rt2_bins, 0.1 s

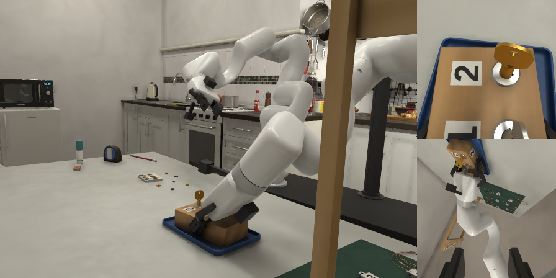R 426 -297 258, 35 83 -43, -90 18 -40, 42. L 656 -28 26, 7 -64 -76, -99 -11 0, 80. Camera 1143 513 325, -65 -74 -15, -75 66 3

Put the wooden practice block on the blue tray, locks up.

0 128 128 128 128 128 128 134 128 128 128 128 128 128 0
